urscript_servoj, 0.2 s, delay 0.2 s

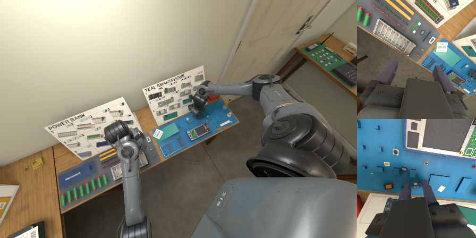R joints 19 60 -51 80 -57 -23 -82, 355 -462 24, 0 0 -100, 12 99 0, 33. L joints 24 -8 -41 89 25 -114 18, 462 -30 241, 0 0 -100, 0 -100 0, 94. Torso joints 594. Base. Head -52 66. Camera 197 -47 902, 25 -32 -91, -79 -62 0
servoj([0.3348, 1.0482, -0.8935, 1.3916, -0.9905, -0.3983, -1.4330]) # right
rq_move(165) # right
servoj([0.4159, -0.1350, -0.7162, 1.5611, 0.4285, -1.9979, 0.3154]) # left
rq_move(0) # left
set_torso([0.594])
set_base([0.000, 0.000, 0.0000])
set_head([-0.9056, 1.1524])

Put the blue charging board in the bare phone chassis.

servoj([0.3348, 1.0287, -0.9010, 1.3587, -0.9718, -0.3974, -1.4520]) # right
set_base([0.000, 0.000, -0.0001])
